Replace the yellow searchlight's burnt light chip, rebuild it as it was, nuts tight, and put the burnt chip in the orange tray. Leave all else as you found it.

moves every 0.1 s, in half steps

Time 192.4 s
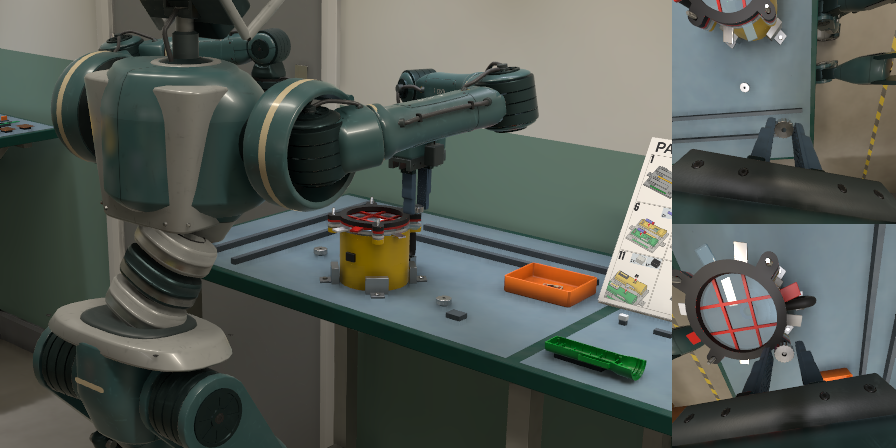C516 R534627732500600500553500585032e561564662 L470612753500600500414500450024e400568781

R500500500500376500500
R500500500500374500500 L500500500
R500500500500374500500
R502500499500376500500
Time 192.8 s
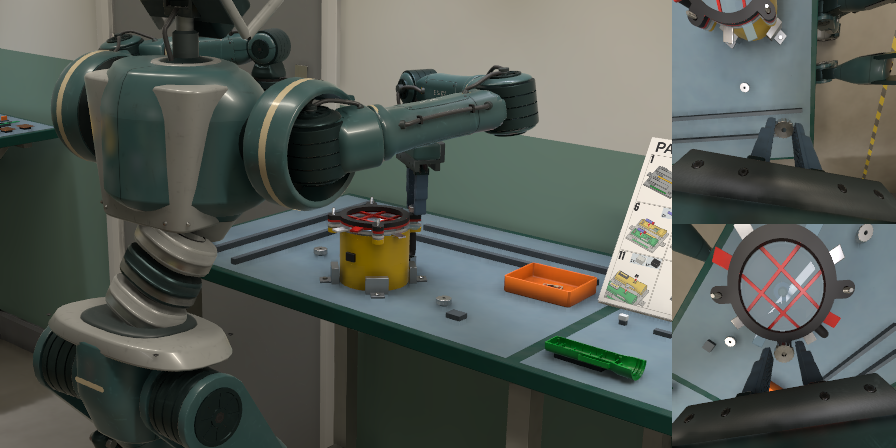C516 R534627732500600500466500594032e561566662 L470612753500600500414500450024e400568781

R500500500500376500500
R500500500500376500500e500502500
R500500500500376500500
R500500500502392499490
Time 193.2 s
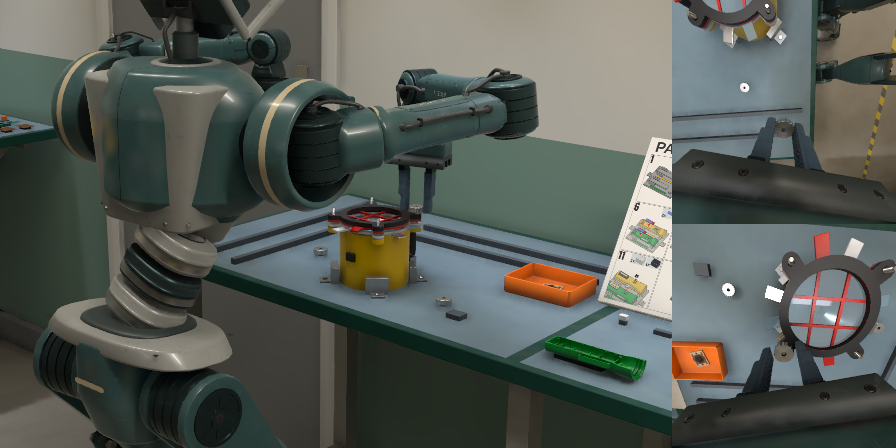C516 R534627732499600500406500533031e562567662 L470612753500600500414500450024e400568781

R500500500500476500500
R500500500500566500500
R500500500500614500500e498490501
R500500500500624500500
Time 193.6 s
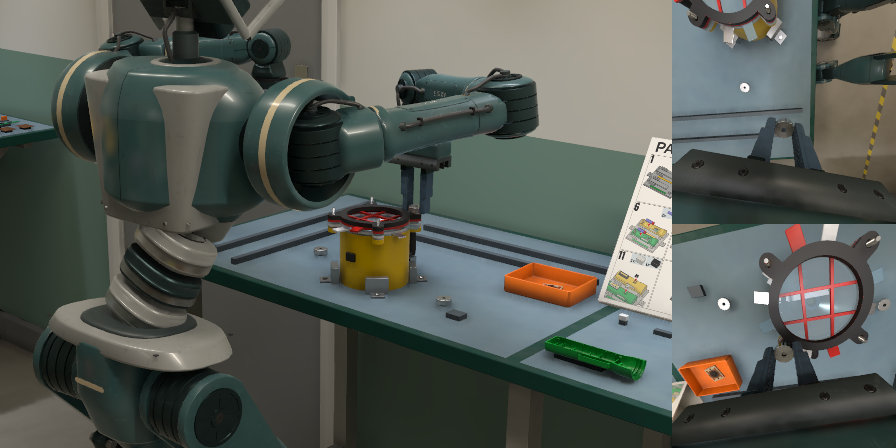C516 R534627732500600500429500571025e562567662 L470612753500600500414500450024e400568781

R500500500500624500500
R500500500500624500500
R500500500500624500500e497488503
R500500500501624502500
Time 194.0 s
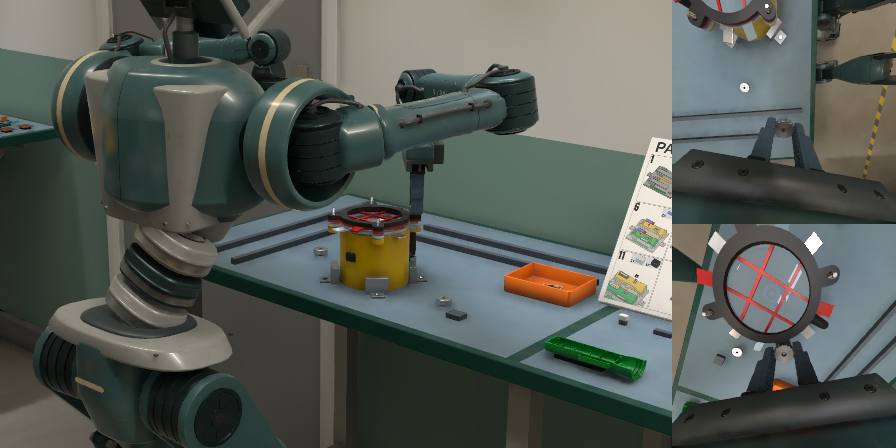C516 R534627732500600500499500600025e561565662 L470612753500600500414500450024e400568781

R500500500501626502500
R500500500500624500500
R500500500500626500500e497488503
R500500500500624500500
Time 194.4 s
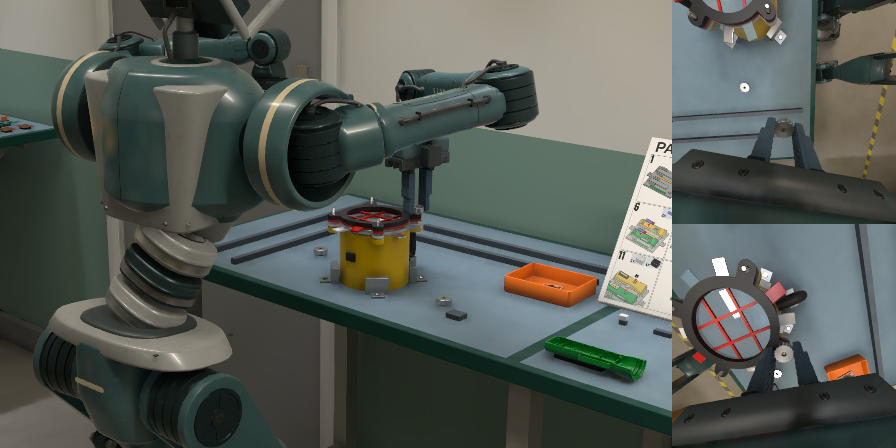C516 R534627732500600500585500553025e561564662 L470612753500600500414500450024e400568781

R500500500500624500500
R500500500500626500500
R500500500501626502500e497486500
R500500500501624502500
